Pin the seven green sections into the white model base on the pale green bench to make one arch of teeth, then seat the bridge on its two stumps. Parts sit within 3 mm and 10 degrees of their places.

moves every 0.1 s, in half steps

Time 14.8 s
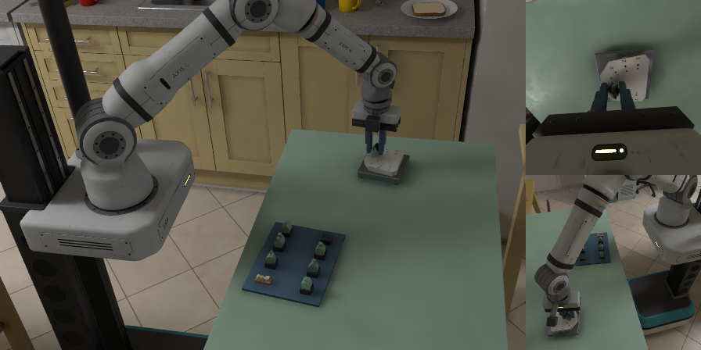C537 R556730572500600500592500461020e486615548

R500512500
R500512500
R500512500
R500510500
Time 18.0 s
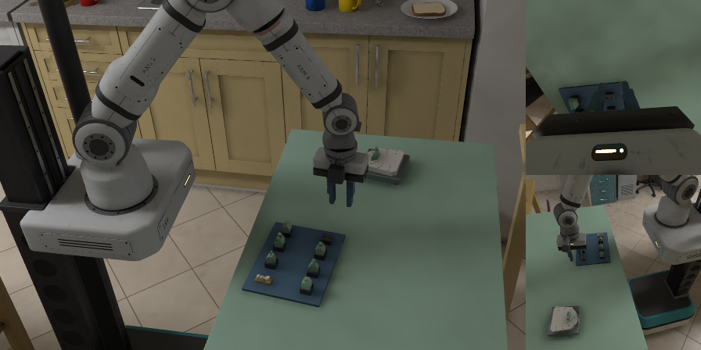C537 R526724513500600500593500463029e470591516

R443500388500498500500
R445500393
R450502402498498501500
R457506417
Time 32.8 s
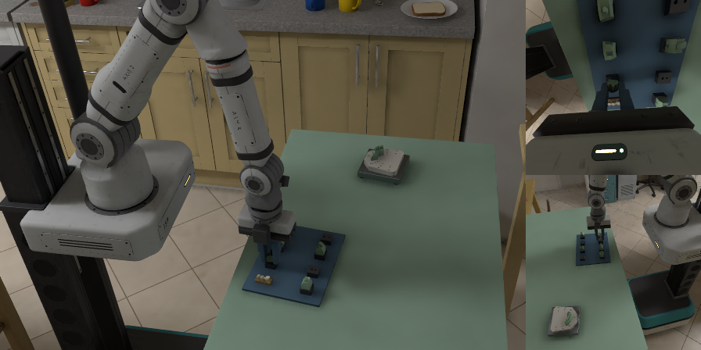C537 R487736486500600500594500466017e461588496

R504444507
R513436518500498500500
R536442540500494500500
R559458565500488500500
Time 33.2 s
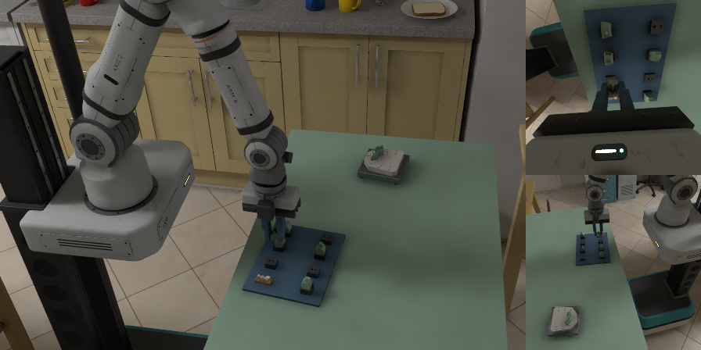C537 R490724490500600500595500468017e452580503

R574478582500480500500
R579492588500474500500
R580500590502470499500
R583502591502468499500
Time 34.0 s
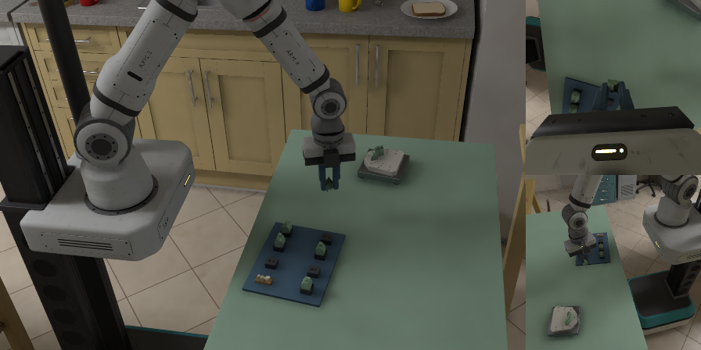C537 R524721529500600499600500510017e466588523

R583502591502468499500
R580500590502470499500
R579500588500470500500
R578500586500470500500
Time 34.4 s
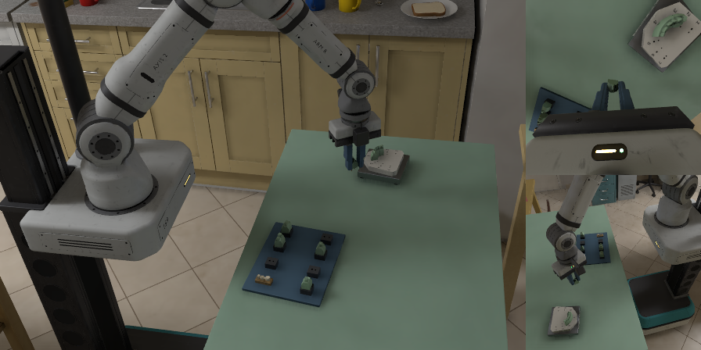C537 R541721547500600499595501532017e474596533

R573500580502470499500
R564500571502474499500
R551502558502480499500
R541506547502486499500
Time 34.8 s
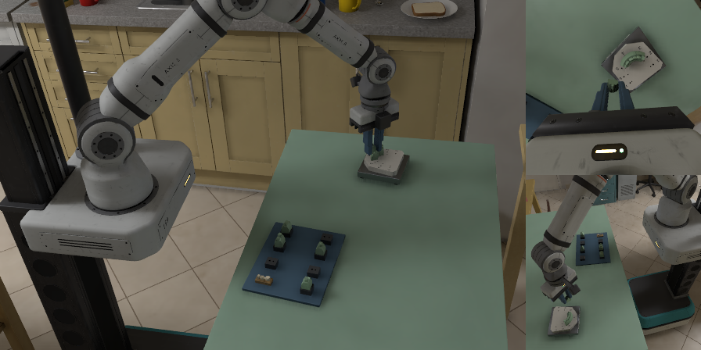C537 R553721562499600500588501547017e481605541

R529508532
R520510522499498498500
R509506509
R504502503
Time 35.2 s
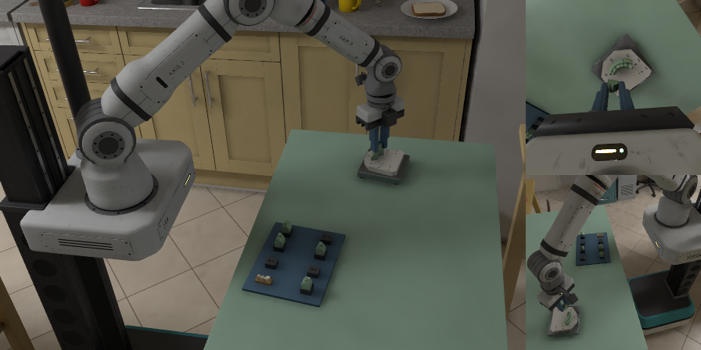C537 R557723565500600499587500549017e484610544

hold
hold
R497514499
R497528499
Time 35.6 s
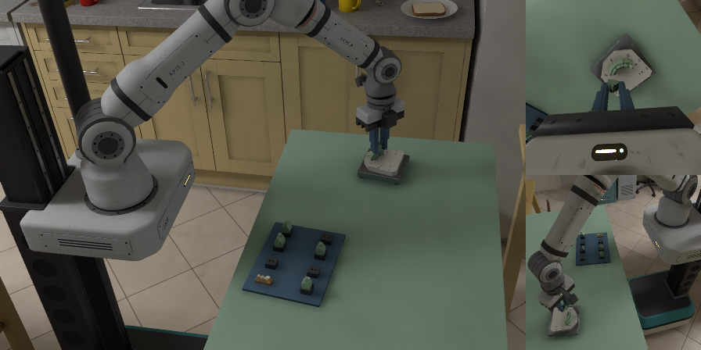C537 R556725565500600500587500549017e484610544

R499534498
R500526500
R500514500
hold
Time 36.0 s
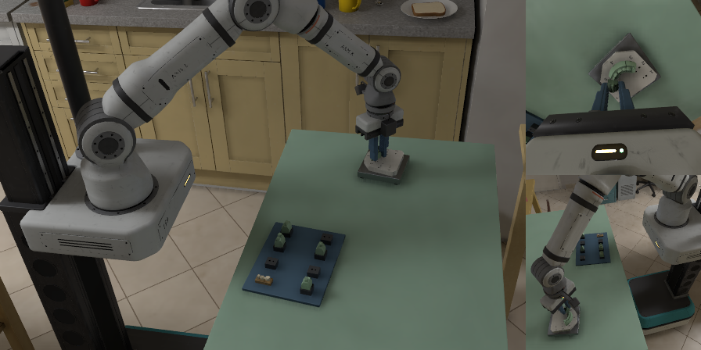C537 R557729565500600500587500549017e486613544

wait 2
R498500501
hold
R498504501
R498508501
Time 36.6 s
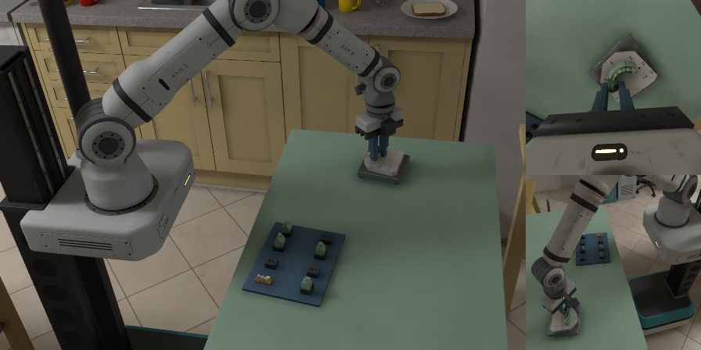C537 R556730565500600500587500549017e486613544

R500510500
R500500500
hold
hold
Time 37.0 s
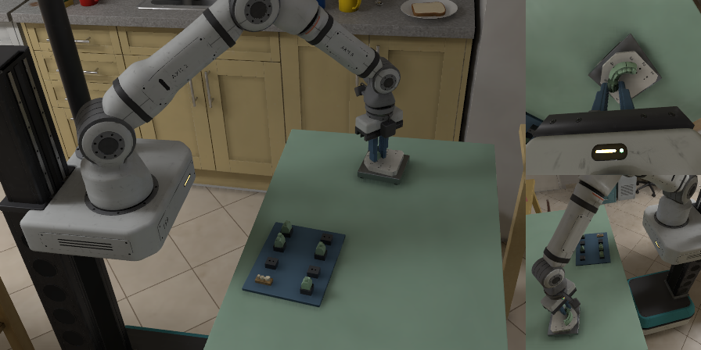C537 R556730565500600500587500549017e486614544

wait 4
R500498500
R501496502
R501498502
R500504500
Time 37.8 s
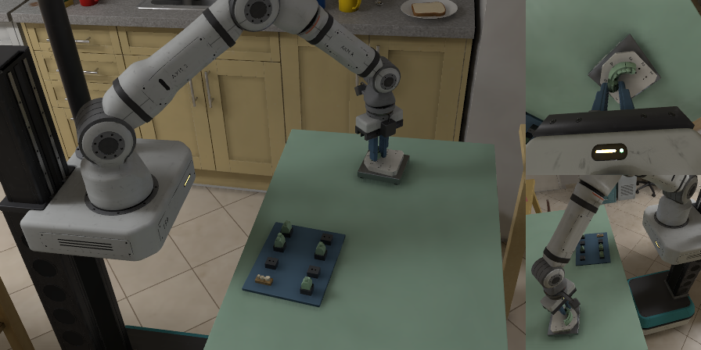C537 R556730566500600500587500549017e486613545

R499508498
R500510500
R500512500
R499512498
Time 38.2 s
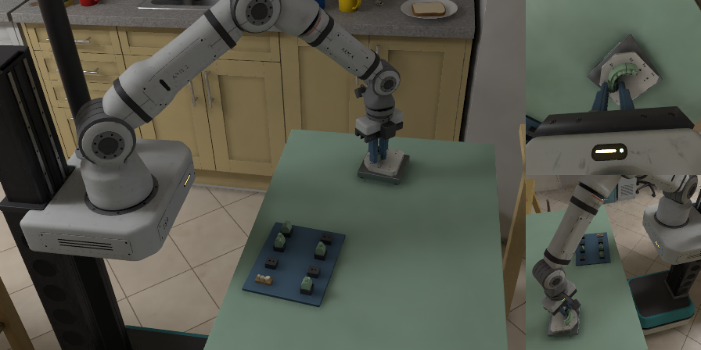C537 R556732566500600500587500549017e487615545

R499510498
R499510498
R499508498
R499510498
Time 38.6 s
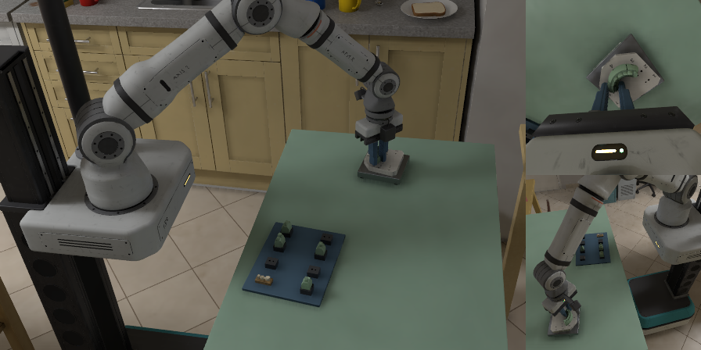C537 R556733566500600500587500549017e487615545

R500500500
hold
hold
hold
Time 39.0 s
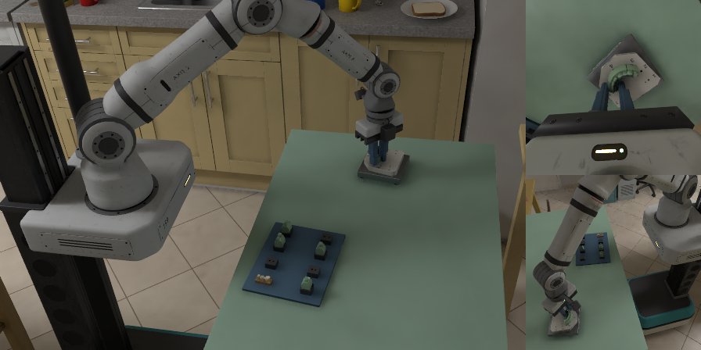C537 R556733566500600500587500549017e487615545

hold
hold
R499500498500500500514
R499500498500500500509
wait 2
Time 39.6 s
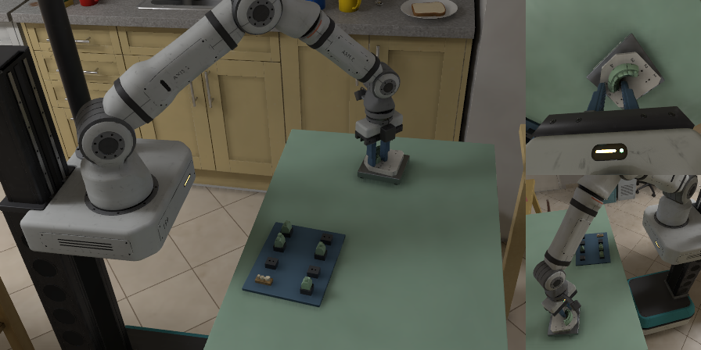C537 R556733565500600500587500549026e487615545

R500488500
R500468500
R488454490
R467454469500502500500
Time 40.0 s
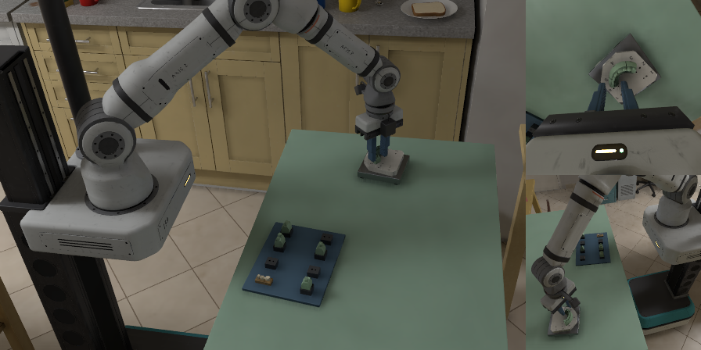C537 R556728565500600500587500549026e485612544

R443468443500510500500
R424484424500520500500
R413496414500528500500
R409498411501534502500
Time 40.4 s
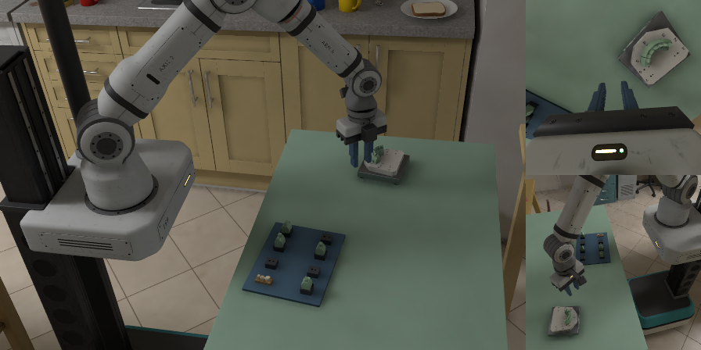C537 R542724550501600500593499538026e477599536

R407498410501538502500
R408500409498538501500
R408500409498538501500
R408500409498538501500
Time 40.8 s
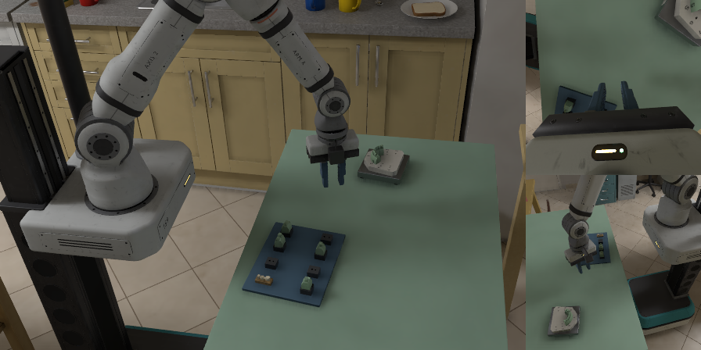C537 R523724532501600500599499511026e468589526

R408500409500538500500
R409500411500538500500
R414500415499536503500
R421502421499536503500
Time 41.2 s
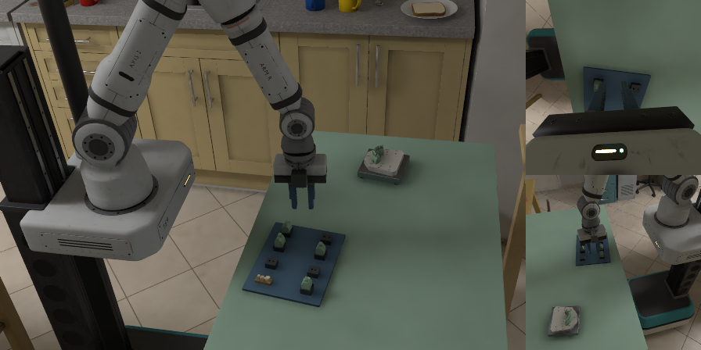C537 R504724513501600501599500484026e459583516

R433508433498532501500
R445516447498524501500
R462524463498514501500
R480528478
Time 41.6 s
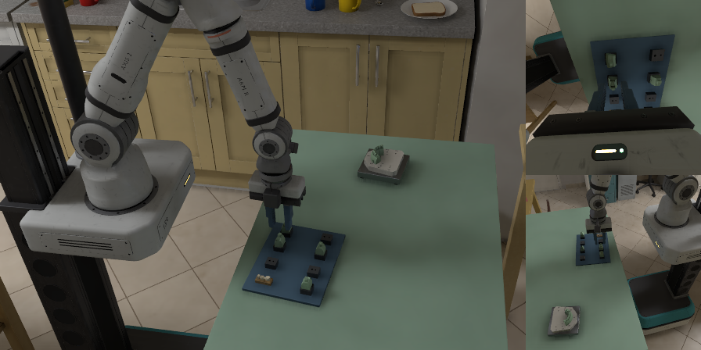C537 R492727501500600500594500467026e457582509

R494522492500502500500
R499510498
hold
hold
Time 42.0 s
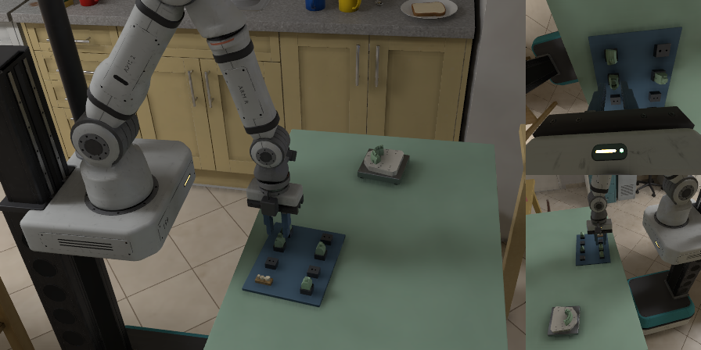C537 R491730500501600500594500466026e459584507

R501516502
R503530501
R503534501500498500500
R500528500
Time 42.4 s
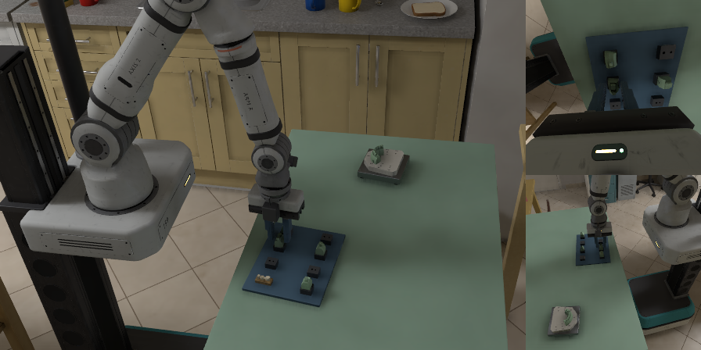C537 R492735500500600500594500466026e464587507

R498516501500498500500
hold
hold
hold
R500500500500500500474
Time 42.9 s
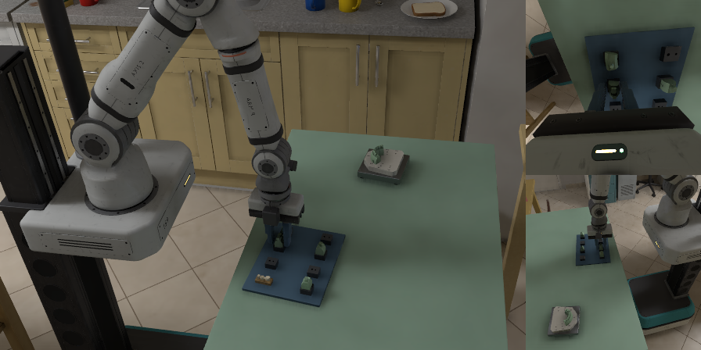C537 R492737501500600500594500467026e466588506

hold
hold
hold
hold
hold
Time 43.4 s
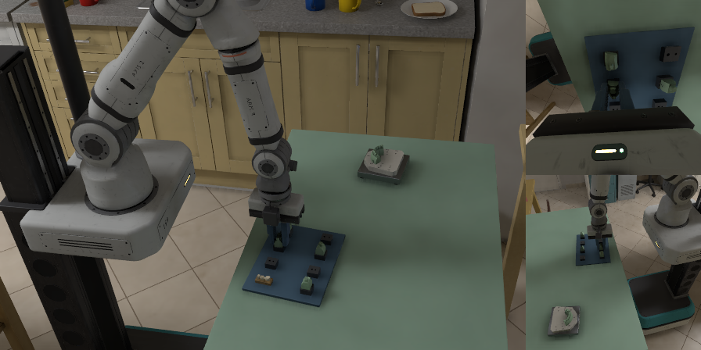C537 R492737501500600500594500467018e466589506

R500480500
R501458502
R509438509500502500500
R520432523500506500500
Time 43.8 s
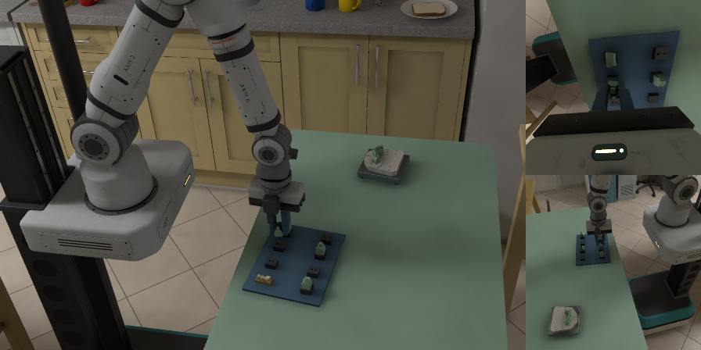C537 R493727502500600500594500466018e459584508

R548444548500516500500
R571464572501528502500
R588484588501540502500
R592494593502550499500
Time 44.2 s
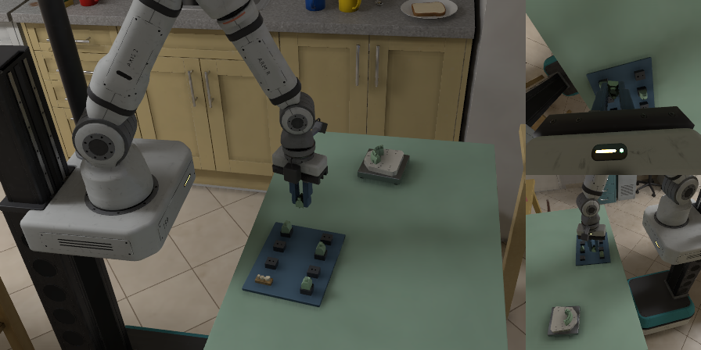C537 R508721517500600499584500446018e458582517

R591498594502554499500
R592500593502556499500
R593502594502556499500
R593502594502556499500
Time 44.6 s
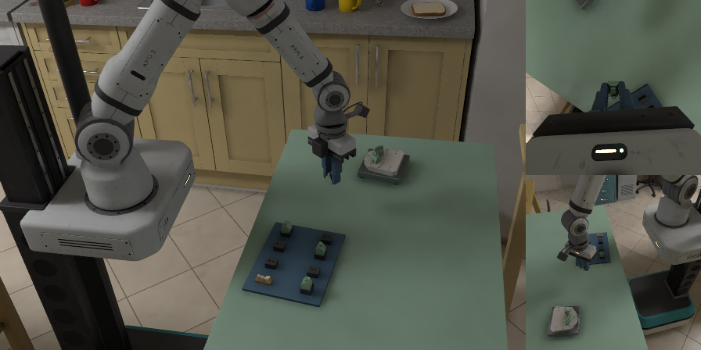C537 R527721536500600499556500417018e467589527

R592500593502556499500
R592500593502556499500
R592500593502554499500
R590500592502554499500
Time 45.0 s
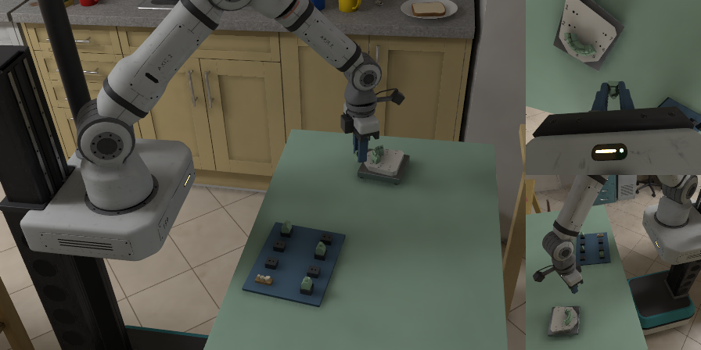C537 R546721556500600499520499402018e476599537

R584500585502554499500
R576502578502550499500
R563504565502540499500
R552504550502528499500
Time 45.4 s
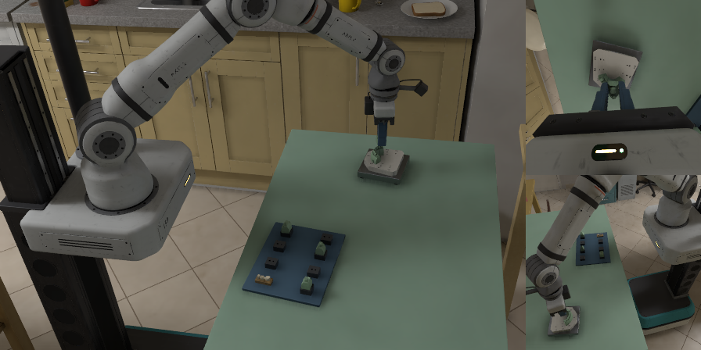C537 R560721571500600500487500401018e485612546

R537506535502514499500
R524510522500506500500
R510508511
hold
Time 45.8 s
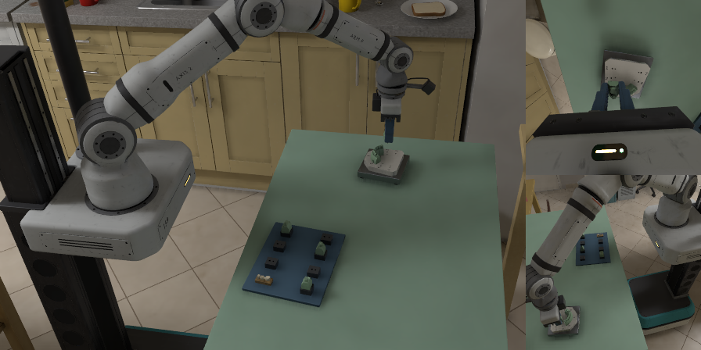C537 R565723576499600500483500402018e488618549

R500500500
hold
R500502500
R500514500
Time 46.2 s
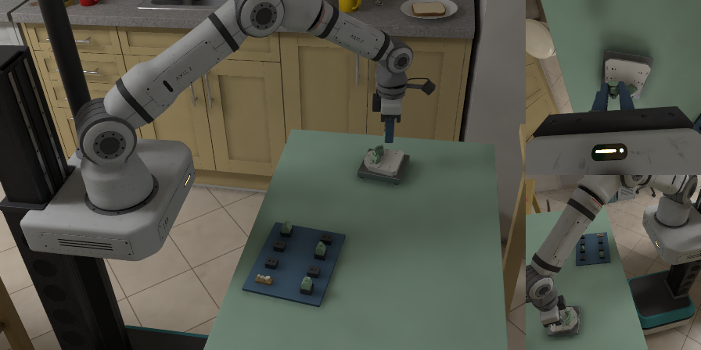C537 R565723575500600500483500401018e488619549

R502526499
R502532499
R502526499
R497516499
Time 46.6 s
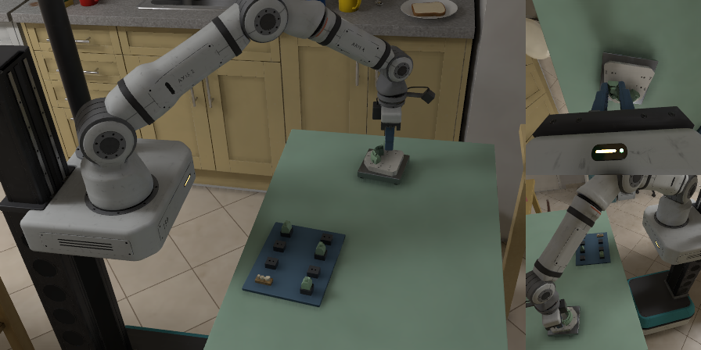C537 R565729575499600500483500401018e490622549

R500504500
hold
R500498500
hold
R498500501
R498502501
R498506501
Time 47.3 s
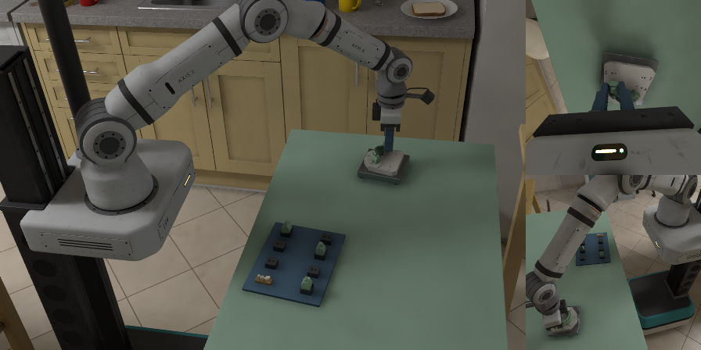C537 R565730575500600500483500401018e490622549

R500510500
R500510500
R500510500
R500512500
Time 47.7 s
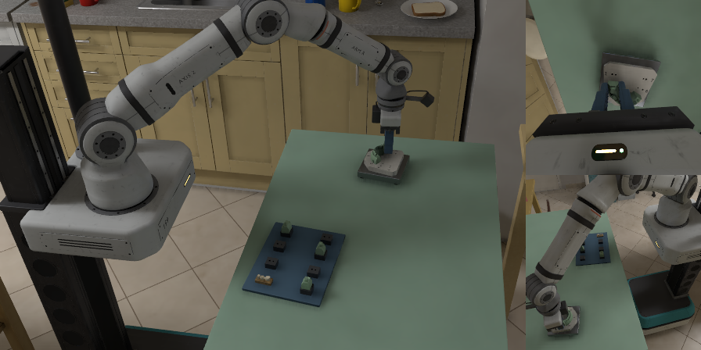C537 R565732575500600500483500401018e490623550

R500512500
R500510500
R500508500
R500508500
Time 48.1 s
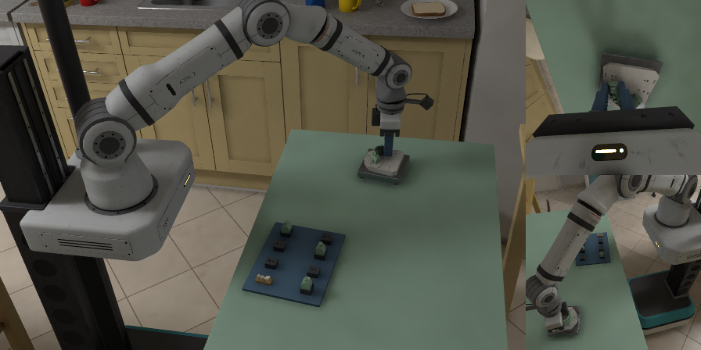C537 R565733576500600500483500401018e491624550

R500500500
hold
hold
hold
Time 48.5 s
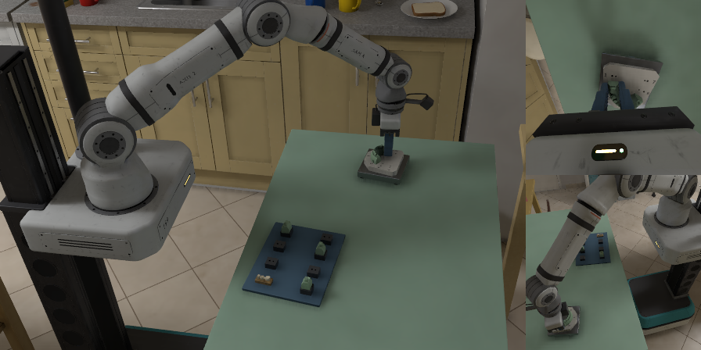C537 R565733576500600500483500401018e491624550

hold
hold
R500500500500500500515
R500500500500500500508
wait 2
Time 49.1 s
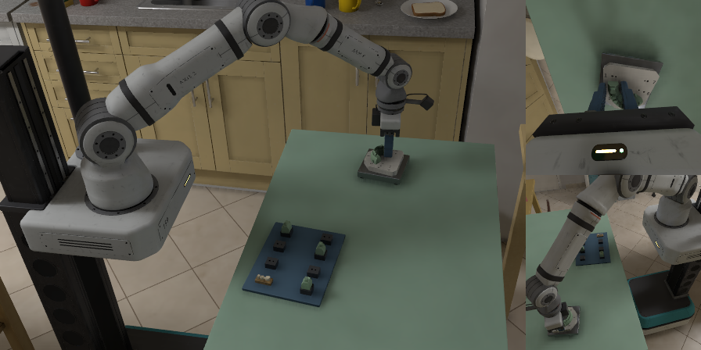C537 R565734576500600500483500401026e491624550

hold
R500484500
R499462498
R481452485500498500500
